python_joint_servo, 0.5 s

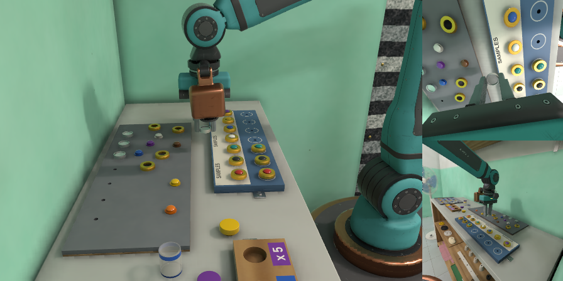R joints -17 -7 118 0 69 -84, 543 147 78, 0 0 -100, -98 -19 0, 26. Camera 401 948 414, 14 -90 -42, -99 -15 -2
arm.servo_j([-0.296, -0.122, 2.056, 0.001, 1.203, -1.464])
arm.gripper.move(0.026)

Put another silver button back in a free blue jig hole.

arm.servo_j([-0.219, -0.316, 2.242, -0.001, 1.217, -1.539])
arm.gripper.move(0.000)
